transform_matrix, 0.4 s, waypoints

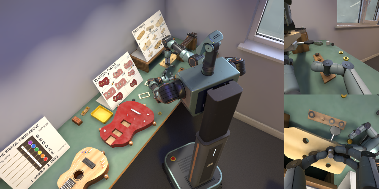R 664 -89 141, -2 -5 -100, -82 57 -1, 15, tips 0 -19 130, 12 15 131, -12 11 130. L 568 -107 81, 9 -99 -5, -99 -9 -9, 56, tips 0 -28 107, 12 -103 128, -12 -100 131. Base. Camera -714 689 1497, 63 -23 -74, -41 -91 -6
right matrix: -0.567 -0.824 -0.017 0.664 -0.822 0.567 -0.047 -0.089 0.049 -0.013 -0.999 0.141; gripper: 0.015; thumb: 0.000 -0.019 0.130; index: 0.012 0.015 0.131; middle: -0.012 0.011 0.130
left matrix: -0.085 -0.992 0.093 0.568 -0.062 -0.087 -0.994 -0.107 0.994 -0.090 -0.054 0.081; gripper: 0.056; thumb: 0.000 -0.028 0.107; index: 0.012 -0.103 0.128; middle: -0.012 -0.100 0.131
base: 0.000 0.000 0.000

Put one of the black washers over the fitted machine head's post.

right matrix: -0.567 -0.824 -0.017 0.664 -0.822 0.567 -0.048 -0.089 0.049 -0.013 -0.999 0.141; gripper: 0.021; thumb: 0.000 -0.022 0.130; index: 0.012 0.018 0.130; middle: -0.012 0.015 0.130
left matrix: -0.097 -0.991 0.094 0.568 -0.065 -0.088 -0.994 -0.107 0.993 -0.102 -0.056 0.082; gripper: 0.055; index: 0.012 -0.100 0.132
